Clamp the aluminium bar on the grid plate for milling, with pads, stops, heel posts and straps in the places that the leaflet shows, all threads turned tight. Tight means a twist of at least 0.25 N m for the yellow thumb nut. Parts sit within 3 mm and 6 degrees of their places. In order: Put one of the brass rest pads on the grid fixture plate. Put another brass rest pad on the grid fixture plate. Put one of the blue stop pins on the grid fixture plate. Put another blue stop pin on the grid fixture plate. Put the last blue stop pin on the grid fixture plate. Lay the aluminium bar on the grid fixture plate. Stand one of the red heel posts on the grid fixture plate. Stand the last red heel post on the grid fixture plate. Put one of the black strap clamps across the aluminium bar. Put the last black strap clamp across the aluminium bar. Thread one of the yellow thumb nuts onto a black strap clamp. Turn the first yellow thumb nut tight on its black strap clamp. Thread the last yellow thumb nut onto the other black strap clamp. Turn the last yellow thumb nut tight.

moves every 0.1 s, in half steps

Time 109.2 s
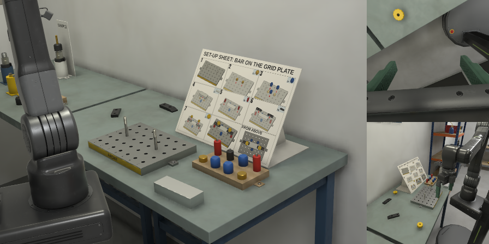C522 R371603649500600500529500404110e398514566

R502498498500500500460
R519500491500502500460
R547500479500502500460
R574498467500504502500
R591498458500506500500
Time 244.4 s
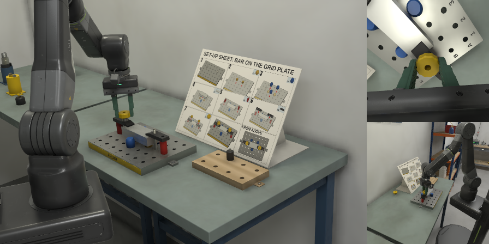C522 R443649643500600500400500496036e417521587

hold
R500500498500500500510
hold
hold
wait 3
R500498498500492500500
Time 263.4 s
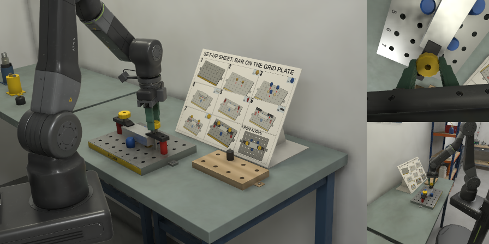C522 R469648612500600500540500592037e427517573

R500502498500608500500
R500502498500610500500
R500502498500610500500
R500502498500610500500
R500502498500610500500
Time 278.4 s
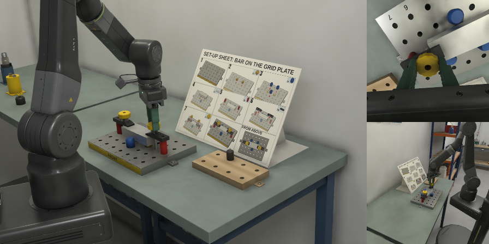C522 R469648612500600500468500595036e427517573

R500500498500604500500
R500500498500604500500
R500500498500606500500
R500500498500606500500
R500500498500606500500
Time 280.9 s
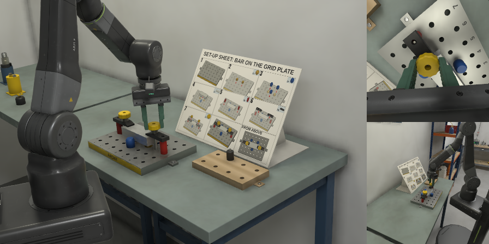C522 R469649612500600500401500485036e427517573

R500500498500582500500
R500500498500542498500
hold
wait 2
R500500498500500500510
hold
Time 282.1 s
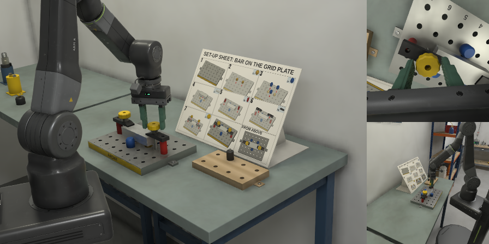C522 R469649612500600500405500532046e427517574

R500498500500434500500
R500500498500404500500
R500500498500396500500
R500500498502396500500
R500498498502394500500
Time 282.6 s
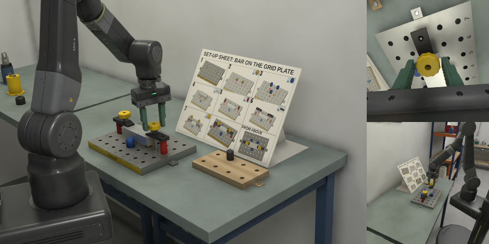C522 R469649612500600500416500446046e427517574

R500498498500394500500
R500500498500394500500
R500500500500394500500
R500500498500396500500
R500498498500396500500
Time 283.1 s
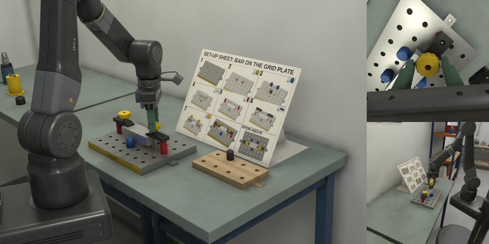C522 R469649612500600500499500400046e427517574

R500498498500394500500
R500498498500394500500
R500500498500394500500
R500500498500394500500
R500500498500394500500
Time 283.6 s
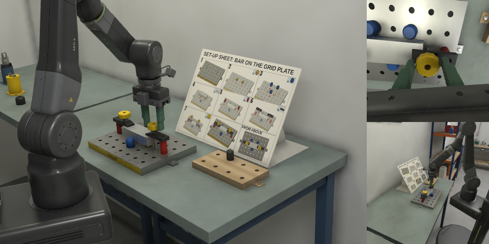C522 R469649612500600500583500444046e427517573

R500500500500396498500
R500500500500396498500
R500498498500394500500
R500498498500394500500
R500498498500394500500
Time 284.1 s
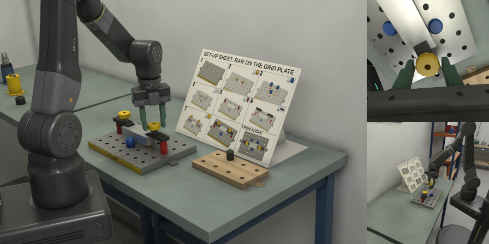C522 R469649612500600500596500528046e427517573

R500500498500394500500
R500500498500396500500
R500500498500396500500
R500498498500394500500
R500498498500394500500
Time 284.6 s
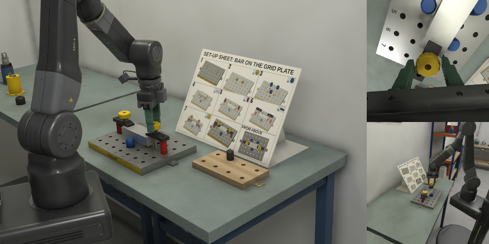C522 R469649612500600500520500598046e427517573

R500500498500394500500
R500500498500394500500
R500500500500418500500
R498498500500460500500
hold
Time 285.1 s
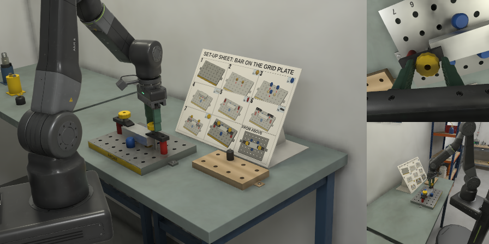C522 R469649612500600500455500589046e427517574

hold
R500500498502500500460
R500500498502500500460
R500500498500500500460
hold
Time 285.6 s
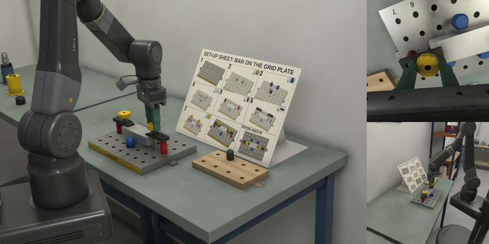C522 R469649612500600500455500589037e427517573

R500498498500500500490
R500498498500502500490
R500498498500524500490
R500498498500564500500
R500500498500594500500
R500500498500606500500
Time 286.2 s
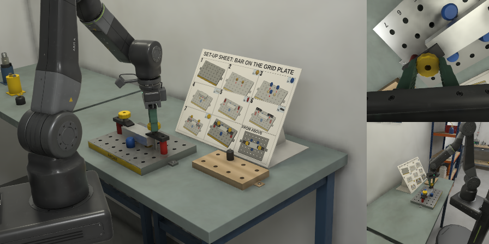C522 R469649612500600500494500600036e427517573

R500500498500606500500
R500500498500606500500
R500500498500606500500
R500500498500606500500
R500500498500606500500
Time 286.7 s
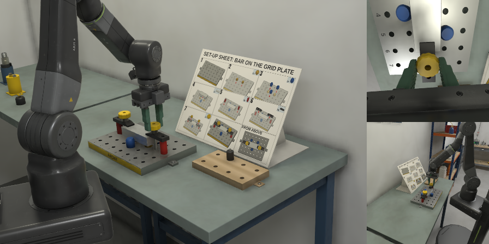C522 R469649612500600500574500567036e427517574

R500500498500606500500
R500500498500606500500
R500500498500606500500
R500500498500604500500
R500500498500604500500
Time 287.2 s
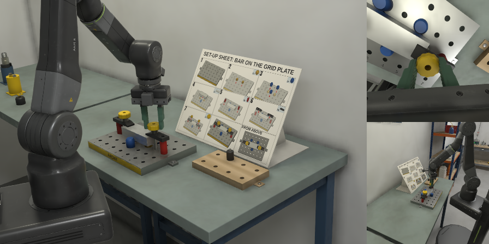C522 R469649612500600500594500467036e428517574

R500500498500606500500
R500500498500606500500
R500500498500606500500
R500500498500606500500
R500498498500606500500
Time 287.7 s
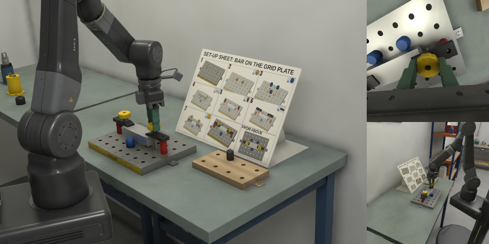C522 R469649612500600500525500403036e428517574

R500498498500606500500
R498498498500606500500
R498498498500606500500
R498498498500606500500
R500498498500606500500
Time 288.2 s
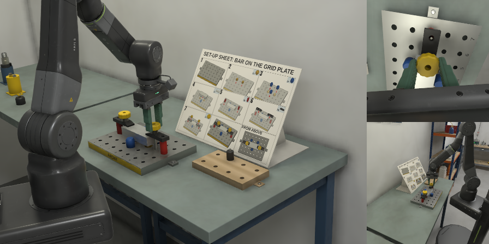C522 R469649612500600500433500426036e428517574

R500498498500606500500
R500500498500606500500
R500500500500604500500
R500500500500604500500
R500498500500582500500
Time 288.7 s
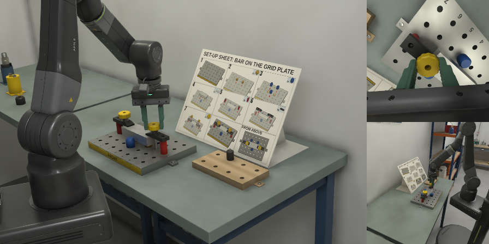C522 R469649612500600500401500514036e428517574

R500498500500542500500
hold
hold
R500498500500500500510
hold
hold
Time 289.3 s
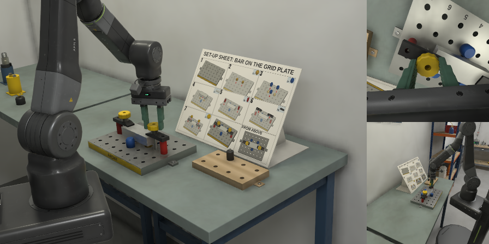C522 R469649612500600500405500532036e428517574

hold
R500500498500492500500
R499500496500456500500
R499500496500416500500
R500500498500398500500
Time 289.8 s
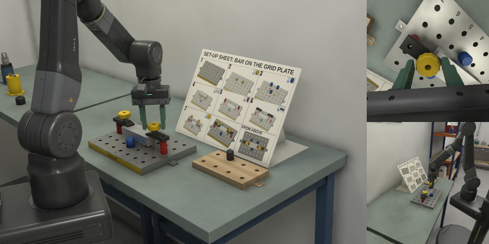C522 R469649612500600500400500501046e428517574

R500500500500396500500
R500498500500394500500
R500498498500394500500
R500498498500394500500
R500500498500394500500
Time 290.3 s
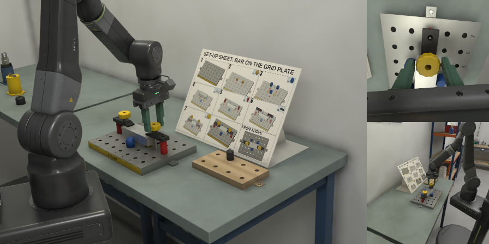C522 R469649612500600500444500417046e428517574

R500500498500394500500
R498500498500396500500
R498498498500396500500
R500498498500394500500
R500500498500394500500
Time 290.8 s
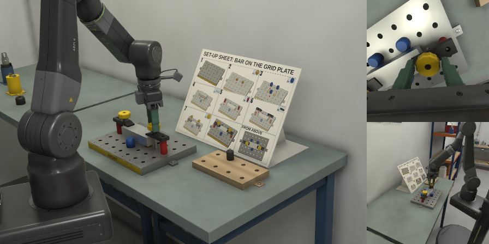C522 R469649612500600500528500404046e427517574

R500500498500394500500
R500500498500394500500
R500498498500396500500
R500498500500396500500
R500498500500394500500
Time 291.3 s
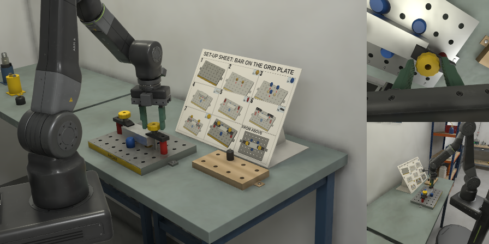C522 R469649612500600500595500470046e427517574

R500500498500394500500
R500500498500394500500
R500500498500394500500
R500500498500394500500
R500500498500396500500
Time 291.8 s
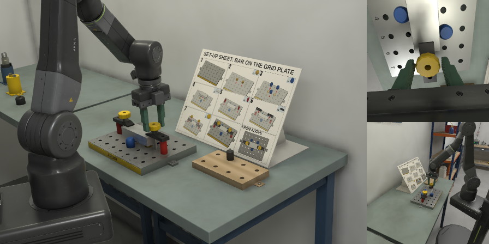C522 R469649612500600500571500570046e428517574

R500498498500396500500
R500498498500394500500
R500498498502394500500
R500500498502394500500
R500500498500402500500
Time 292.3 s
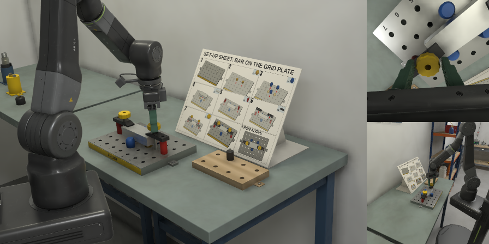C522 R469649612500600500482500598046e428517574

R500500498500438498500
hold
hold
R500498500500500500460
R500498500500500500460
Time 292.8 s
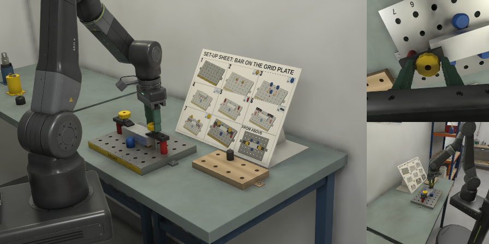C522 R469649612501600500455500589046e427517574

R500500498500500500460
R500500498
R500500498500500500490
R500500498500500500490
R500500498500508500490
R500500498500546500500
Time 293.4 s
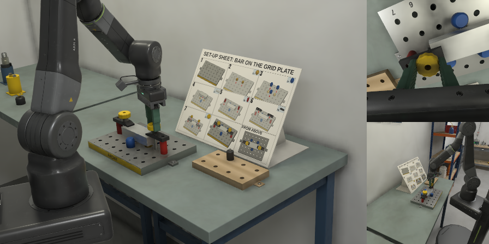C522 R469649612501600500461500592036e427517574

R500500498500588500500
R500500498500608500500
R500500498502610500500
R500500498502610500500
R500500498502612500500
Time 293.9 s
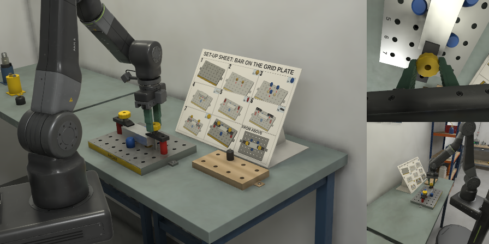C522 R469649612500600500547500589036e427517574

R500500498502612500500
R500500498502612500500
R500500498502612500500
R500500498502610500500
R500500498502610500500
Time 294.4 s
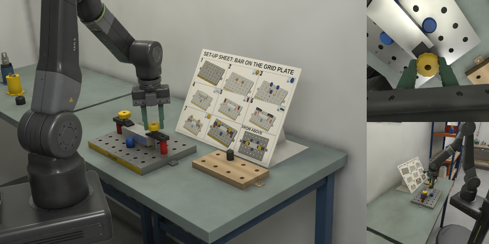C522 R469649612500600500600500495036e428517574

R500500498502612500500
R500500498502612500500
R500500498500612498500
R500500498500612498500
R500500498500610498500
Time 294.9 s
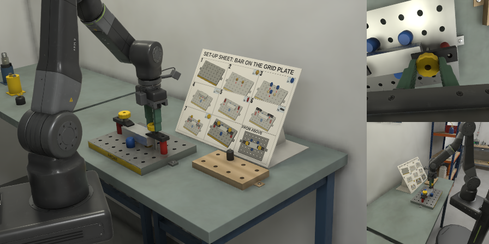C522 R469649612500600500546500411036e428517574

R500500498500610498500
R500500498500612498500
R500500498500612500500
R500500498500606500500
R500500498500584500500
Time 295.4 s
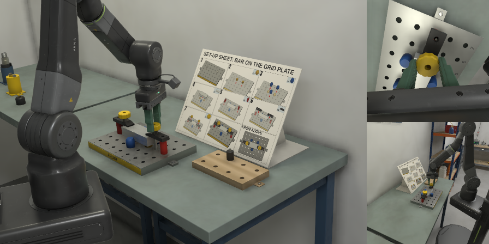C522 R469649612500600500451500413036e428517574

R500500498500562500500
R500500498500550500500
R500500498500548500500
R500500498500548500500
R500500498500546500500
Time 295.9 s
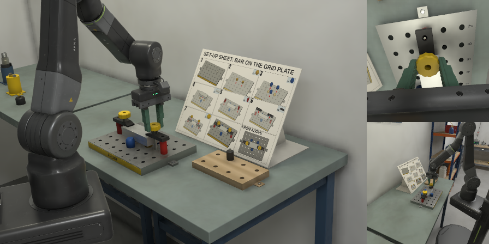C522 R469649612500600500420500440036e428517574

R500500498500530500500
hold
hold
R500500498500520500500
R500500498500538500500
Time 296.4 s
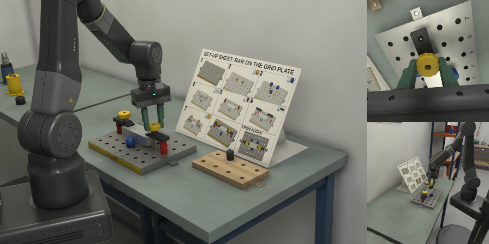C522 R469649612500600500409500458036e428517574

R500500498500544500500
R500500498500544500500
R500500498500546500500
R500500498500544500500
R500500498500528500500
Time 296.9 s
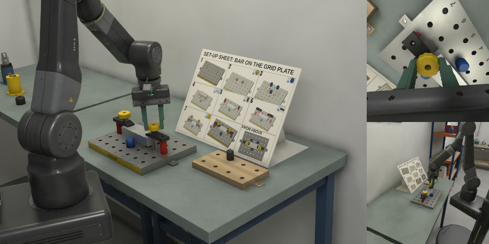C522 R469649612500600500400500494036e428517574

R500500498500512500500
hold
hold
R500500498500504500515
hold
hold
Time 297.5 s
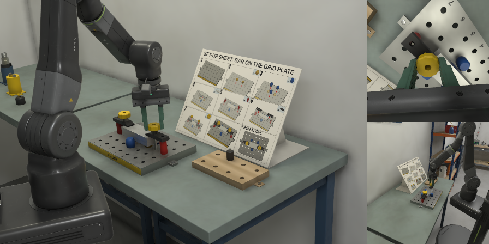C522 R469649612500600500400500497047e428517574

hold
hold
R500498500
hold
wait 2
R500468498500500500529
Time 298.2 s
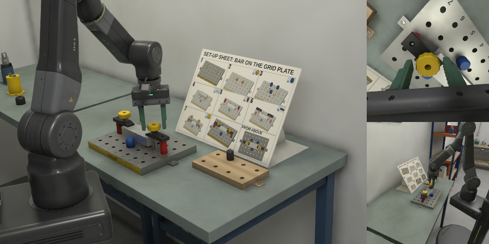C522 R469649612500600500400500498051e428517574

R496434501
R486410512
R474406528
R458414547
R446428561
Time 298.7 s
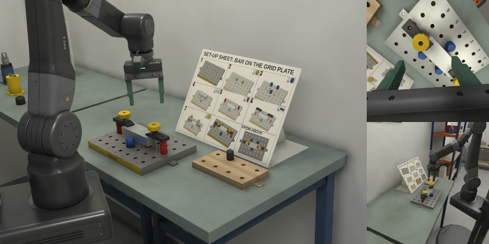C522 R464628618501600500400501498080e418513561

R440442570
R440456570
R448470560
R460482546
R480492525
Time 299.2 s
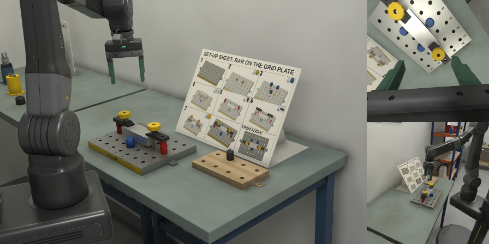C522 R450617634501600500400501498080e414513562

R493498507
hold
hold
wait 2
R501500496
hold
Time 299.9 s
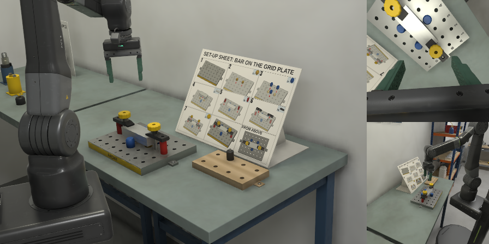C522 R449617636500600500400500498080e414513563

R502500498
hold
hold
hold
hold
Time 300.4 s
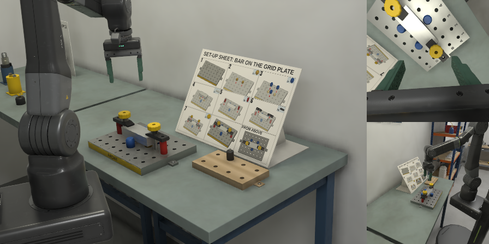C522 R449617636500600500400500498080e414513563

hold
hold
hold
hold
hold
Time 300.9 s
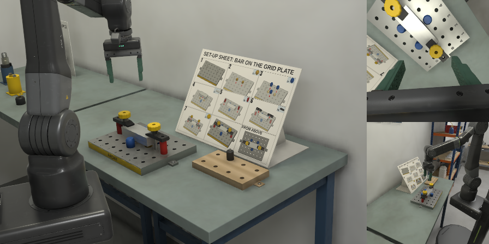C522 R449617636500600500400500498080e414513563

done
